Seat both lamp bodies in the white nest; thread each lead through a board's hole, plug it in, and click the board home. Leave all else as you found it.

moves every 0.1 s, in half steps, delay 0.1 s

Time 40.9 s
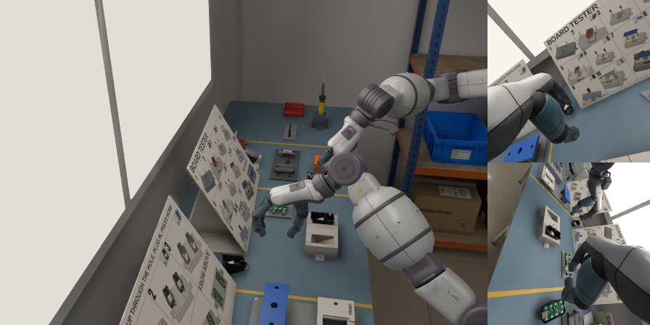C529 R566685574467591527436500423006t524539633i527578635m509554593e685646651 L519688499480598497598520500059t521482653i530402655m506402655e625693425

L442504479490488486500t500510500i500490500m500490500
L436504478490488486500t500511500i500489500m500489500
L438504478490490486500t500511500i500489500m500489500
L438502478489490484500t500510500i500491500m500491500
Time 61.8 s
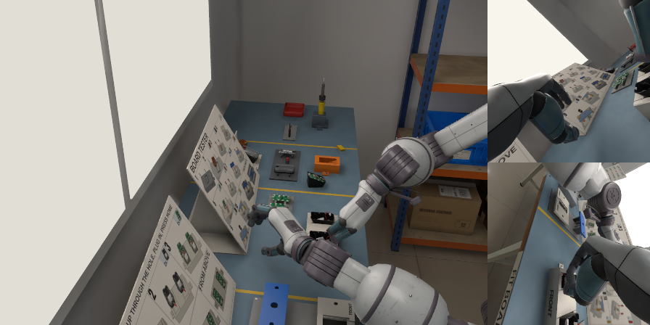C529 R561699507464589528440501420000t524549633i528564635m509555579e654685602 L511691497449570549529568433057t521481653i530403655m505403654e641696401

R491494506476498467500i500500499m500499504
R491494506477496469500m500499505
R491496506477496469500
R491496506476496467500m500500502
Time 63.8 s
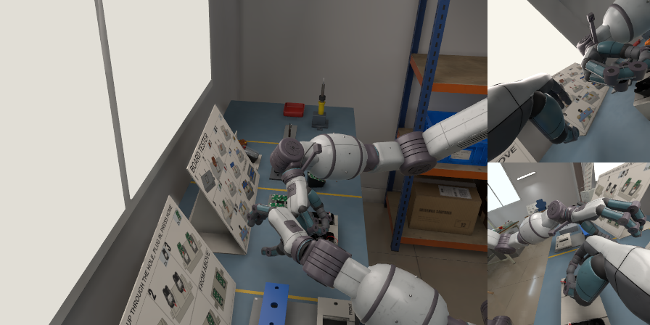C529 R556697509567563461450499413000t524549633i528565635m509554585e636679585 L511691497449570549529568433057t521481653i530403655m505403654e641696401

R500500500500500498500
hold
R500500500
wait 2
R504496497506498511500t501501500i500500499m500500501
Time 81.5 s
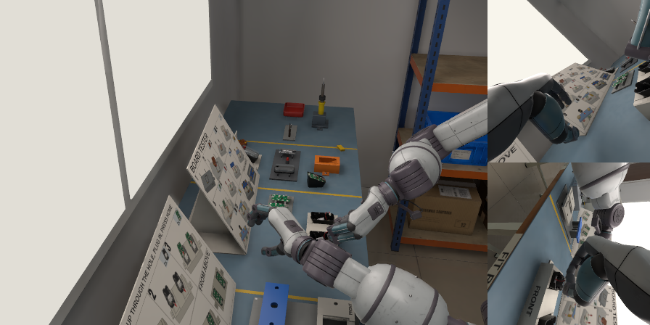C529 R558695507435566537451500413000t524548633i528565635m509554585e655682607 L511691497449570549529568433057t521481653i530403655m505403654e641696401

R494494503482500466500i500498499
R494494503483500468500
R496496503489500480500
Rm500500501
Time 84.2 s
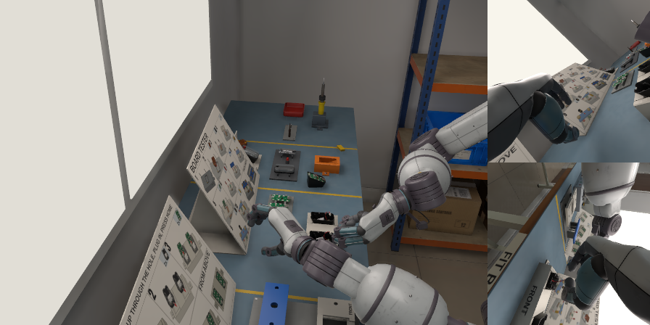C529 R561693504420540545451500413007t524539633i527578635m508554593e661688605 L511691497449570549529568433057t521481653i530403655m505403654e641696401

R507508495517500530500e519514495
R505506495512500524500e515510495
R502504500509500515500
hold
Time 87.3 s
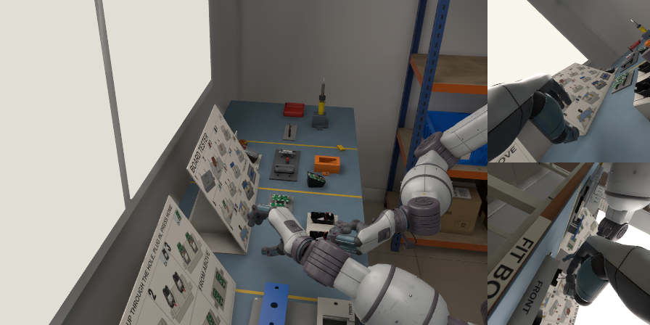C529 R557696507414517549451500413000t524547633i528567636m508554593e664689605 L511691497449570549529568433057t521481653i530403655m505403654e641696401

Rt501502499
R500498500497500494500i500497499m500500496
R500496500494500487500m500500497
R500494500488500478500m500500497
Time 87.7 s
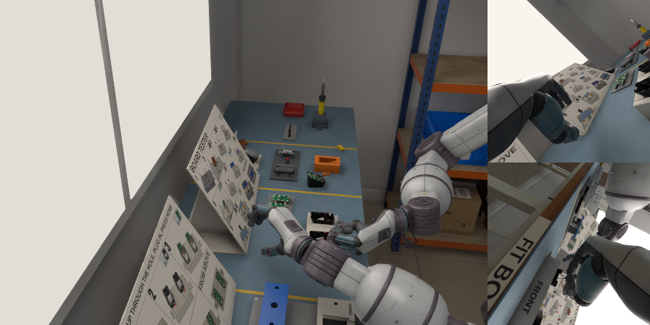C529 R557696507415520548451500413000t524547633i528566636m508554588e663688605 L511691497449570549529568433057t521481653i530403655m505403654e641696401

R500494500483500470500m500501497e475482508
R498492500480500467500
R496492503480500465500
R496490503480500465500
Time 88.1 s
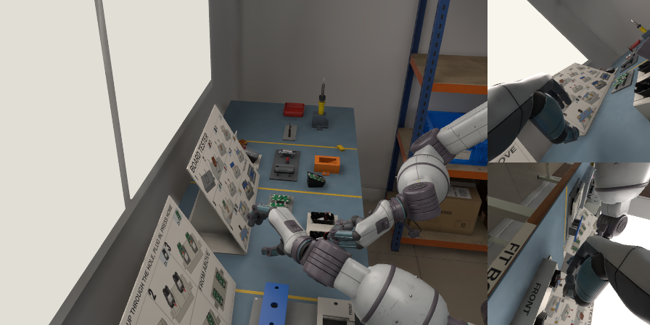C529 R557696507421543545451500413000t524547633i528566636m508555584e658685607 L511691497449570549529568433057t521481653i530403655m505403654e641696401

R496492503480500465500
R496494503480500465500
R496494503482500464500
R495494505482500464500e471470511
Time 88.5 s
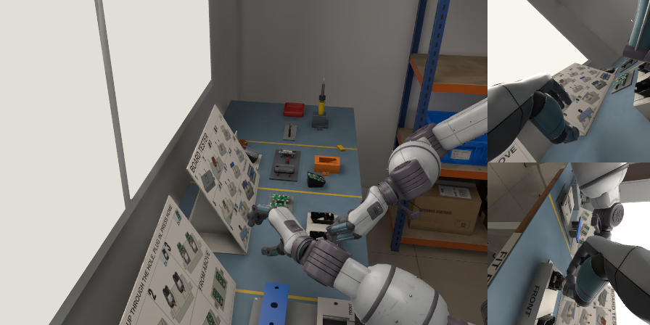C529 R557695507435566537451500413000t524547633i528566636m508555584e653680608 L511691497449570549529568433057t521481653i530403655m505403654e641696401

R494494503480500463500
R493494505480500463500
R493496505480500465500
R493496505480500465500
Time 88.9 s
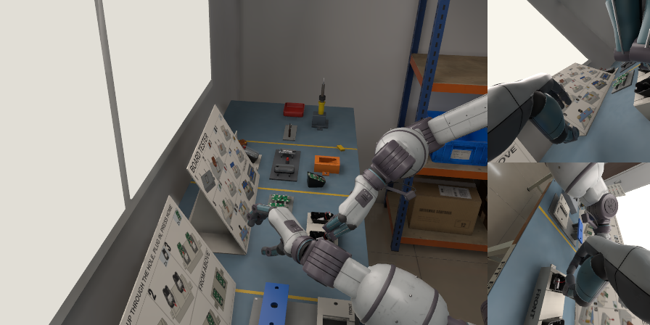C529 R557695507454585526451500413000t524547633i528566636m508555584e648675610 L511691497449570549529568433057t521481653i530403655m505403654e641696401

R493496505480500465500
R493496505480500465500
R493498505480500465500
R493498505480500465500
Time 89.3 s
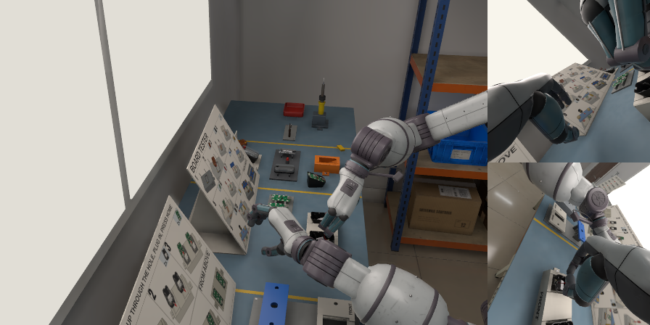C529 R557695507477596513451500413000t524547633i528566636m508555584e645672610 L511691497449570549529568433057t521481653i530403655m505403654e641696401

R493498505480500465500
R493498505480500465500
R493498505482500464500
R493500505482500464500
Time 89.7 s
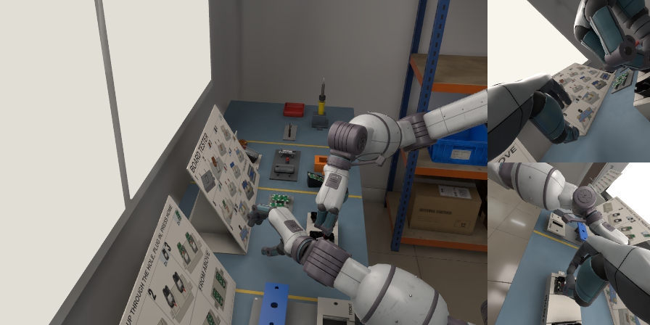C529 R556694508502600499451500413000t524547633i528566636m508555584e642671608 L511691497449570549529568433057t521481653i530403655m505403654e641696401

R490502504480500465500
R493504505480500465500
R493502505482500464500
R493502505482500464500
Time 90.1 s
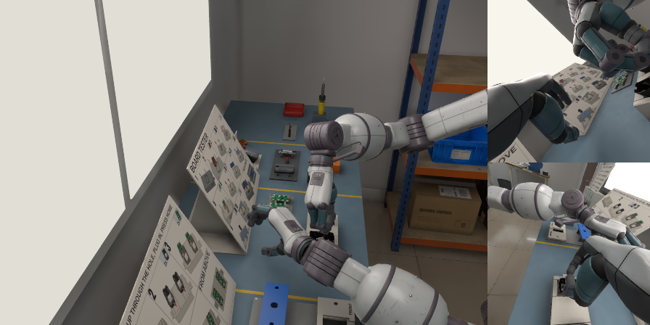C529 R556694508527595485451500413000t524547633i528566636m508555584e639671603 L511691497449570549529568433057t521481653i530403655m505403654e641696401

R492502503482500466500
R493504505482502466500
R495504505480500465500
R495504507480500465500
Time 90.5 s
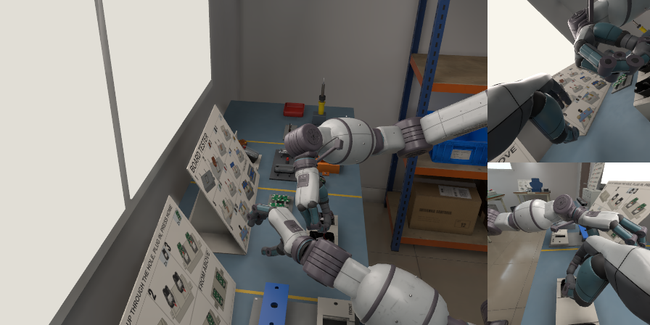C529 R555694509549583472450500413000t524547633i528566636m508555584e636672598 L511691497449570549529568433057t521481653i530403655m505403654e641696401

R494504503482500466500
R494504503482500466500
R494506503482500464500
R495508505482500464500
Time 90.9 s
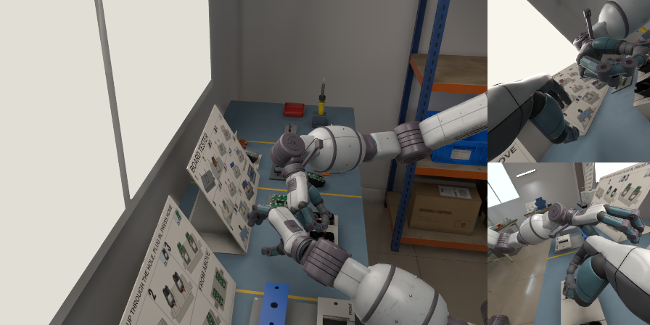C529 R555694509567563461450499413000t524547633i528566636m508555584e633674591 L511691497449570549529568433057t521481653i530403655m505403654e641696401

R494506503482500464500
R496506503483500468500e485498472
R496504503486500474500
R498502502491500483500
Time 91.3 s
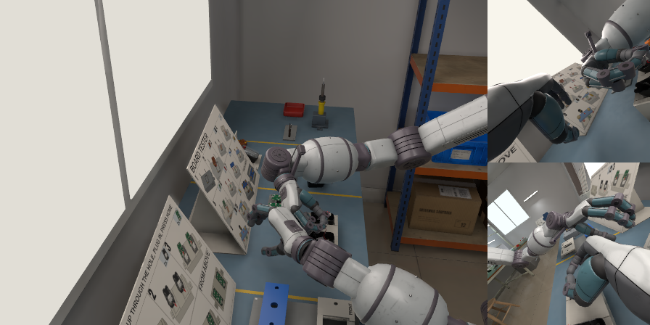C529 R554694510579540454450500413000t524547633i528566636m508555584e630674585 L511691497449570549529568433057t521481653i530403655m505403654e641696401

R500502500
hold
hold
hold
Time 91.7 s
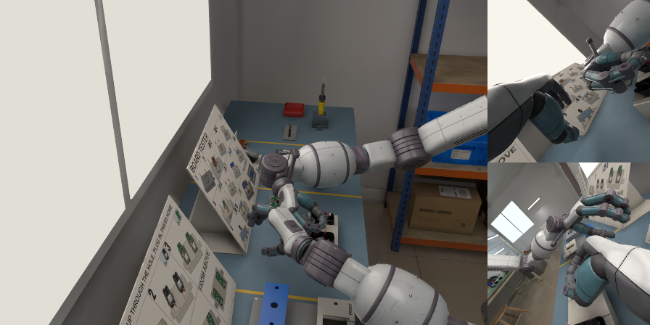C529 R554694510581534453450500413000t524547633i528566636m508555584e630674584 L511691497449570549529568433057t521481653i530403655m505403654e641696401

Rt500501499i500499499
Rt499500500i500499500
Rt500499500i500501500
hold
Rt501498500i500504500m500500501
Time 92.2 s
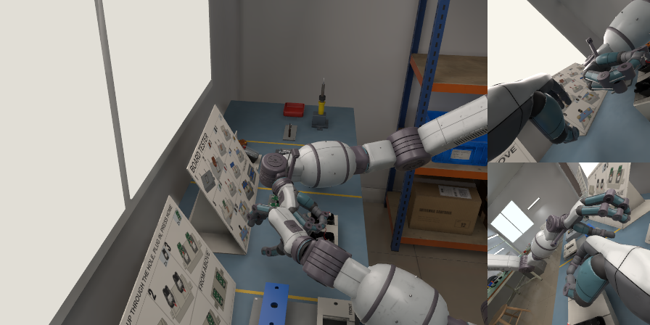C529 R554694510581535453450500413000t524546633i528566636m508555584e630674584 L511691497449570549529568433057t521481653i530403655m505403654e641696401

Rt500495500i499507500m500500503
Rt500492500i499510500m500501504
Rt500489501i499510499m500501504
Rt500489501i499511499m500500503
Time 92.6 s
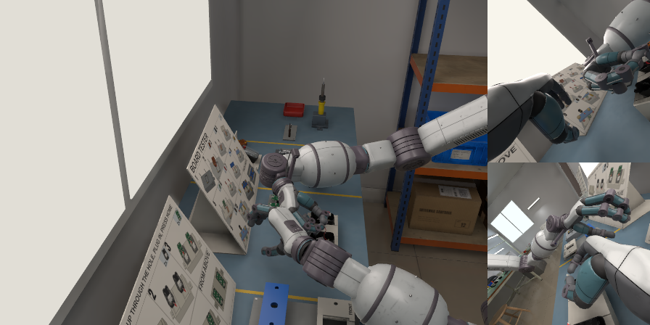C529 R554694510581535453450500413005t524540633i527575636m508555588e630674584 L511691497449570549529568433057t521481653i530403655m505403654e641696401

Rt500490501i498510500m500499504
Rt500489500i498511500
Rt498489506i498510503m500500502
Rt496489511i498508506m500500501
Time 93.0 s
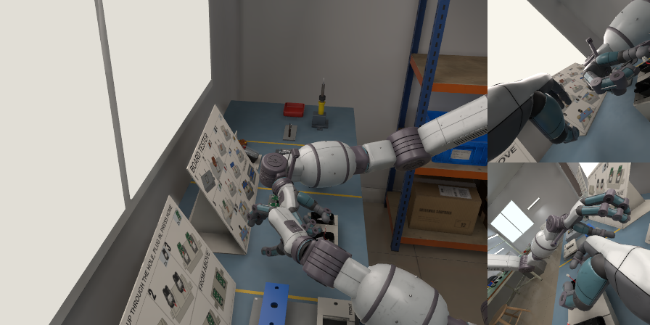C529 R554694510581535453450500413025t524526635i525589635m508554592e630674584 L511691497449570549529568433057t521481653i530403655m505403654e641696401

Rt497489515i497510513
Rt499491512i498507515
Rt503491507i499510511
Rt502492503
